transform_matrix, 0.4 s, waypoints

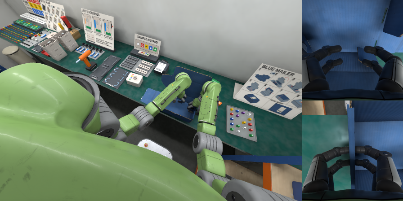R 491 -124 42, -18 -1 -98, -4 100 0, 4, tips 18 -10 130, 18 10 130, -18 10 130, -18 -10 130. L 521 40 67, 12 0 -99, -3 100 0, 48, tips 18 32 131, 18 -32 131, -18 -32 131, -18 32 131. Base. Camera 87 29 763, 42 22 -88, 46 -89 0
right matrix: -0.983 -0.036 -0.181 0.491 -0.035 0.999 -0.006 -0.124 0.181 0.001 -0.983 0.042; gripper: 0.004; thumb: 0.018 -0.010 0.130; index: 0.018 0.010 0.130; middle: -0.018 0.010 0.130; ring: -0.018 -0.010 0.130
left matrix: -0.992 -0.027 0.121 0.521 -0.027 1.000 0.002 0.040 -0.121 -0.001 -0.993 0.067; gripper: 0.048; thumb: 0.018 0.032 0.131; index: 0.018 -0.032 0.131; middle: -0.018 -0.032 0.131; ring: -0.018 0.032 0.131
base: 0.000 0.000 0.000

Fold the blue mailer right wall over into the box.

right matrix: -0.982 -0.027 -0.185 0.491 -0.026 1.000 -0.008 -0.127 0.185 -0.003 -0.983 0.036; gripper: 0.000; thumb: 0.018 0.005 0.118; index: 0.018 -0.015 0.110; middle: -0.018 -0.015 0.110; ring: -0.018 0.017 0.110
left matrix: -0.998 -0.005 0.061 0.501 -0.011 0.995 -0.097 0.111 -0.060 -0.098 -0.993 0.112; index: 0.018 -0.033 0.131; ring: -0.018 0.031 0.131
base: 0.000 0.000 -0.001
